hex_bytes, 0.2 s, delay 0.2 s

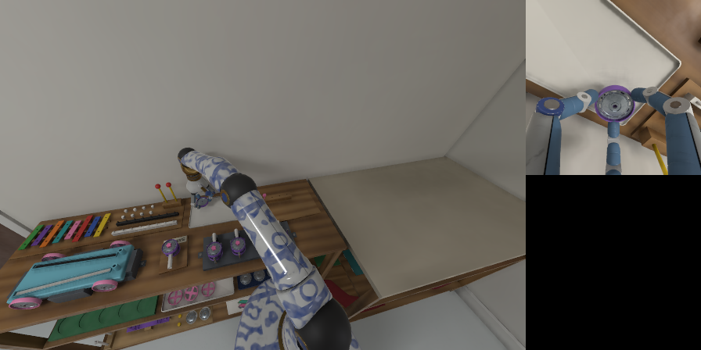R -288 645 547, -1 100 -1, -96 -1 -27, 50, tips 0 -31 147, 30 18 147, -28 17 147. Base. Camera 1486, 0 66 75, 100 0 0

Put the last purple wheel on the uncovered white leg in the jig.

9576417538118008CCC06800800800800800800800800800800800800
